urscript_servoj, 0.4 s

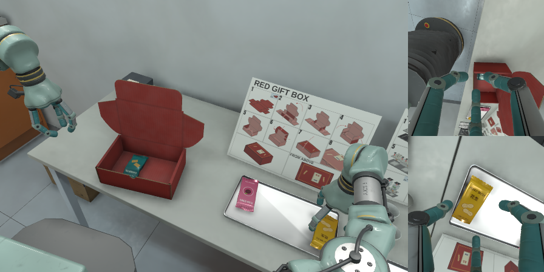R joints 120 63 -126 61 -108 107 63, 490 -588 75, 0 0 -100, 23 97 0, 95, tips 0 -56 147, 48 28 147, -48 28 147. L joints 112 46 -81 103 -106 124 56, 443 196 216, 0 -21 -98, 82 56 -12, 34, tips 0 25 147, 22 -12 147, -22 -13 147. Torso joints 190. Base. Camera -18 -334 746, 72 17 -67, 29 -96 6
servoj([2.0877, 1.0957, -2.1982, 1.0662, -1.8868, 1.8712, 1.1012]) # right
rq_move(84) # right
set_thumb([0.000, -0.056, 0.147]) # right
set_index([0.048, 0.028, 0.147]) # right
set_middle([-0.048, 0.028, 0.147]) # right
servoj([1.9551, 0.8074, -1.4085, 1.8003, -1.8500, 2.1557, 0.9698]) # left
rq_move(194) # left
set_thumb([0.000, 0.025, 0.147]) # left
set_index([0.022, -0.012, 0.147]) # left
set_middle([-0.022, -0.013, 0.147]) # left
set_torso([0.190])
set_base([0.000, 0.000, 0.0000])

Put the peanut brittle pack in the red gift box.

servoj([2.0399, 1.1108, -2.1789, 1.0926, -1.8739, 1.8191, 1.1294]) # right
rq_move(76) # right
set_thumb([0.000, -0.058, 0.147]) # right
set_index([0.050, 0.029, 0.147]) # right
set_middle([-0.050, 0.029, 0.147]) # right
rq_move(193) # left
